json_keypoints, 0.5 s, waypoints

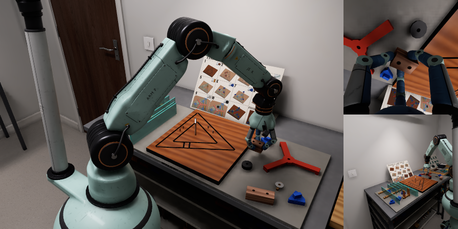R 459 -274 89, 1 0 -100, 1 100 0, 33, tips 0 -24 146, 22 12 146, -23 13 146. Base. Camera -403 -551 756, 66 54 -52, 61 -79 -5
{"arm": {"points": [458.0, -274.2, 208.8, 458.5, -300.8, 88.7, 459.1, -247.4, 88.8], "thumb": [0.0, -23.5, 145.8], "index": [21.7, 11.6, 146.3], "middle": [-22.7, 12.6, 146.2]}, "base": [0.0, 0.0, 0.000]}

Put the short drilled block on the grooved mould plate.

{"arm": {"points": [451.6, -175.1, 286.7, 443.8, -192.1, 166.6, 460.4, -157.3, 166.8], "thumb": [0.0, -18.7, 144.0], "index": [11.7, 8.6, 143.3], "middle": [-14.7, 8.3, 142.6]}, "base": [-0.1, -0.1, 0.000]}
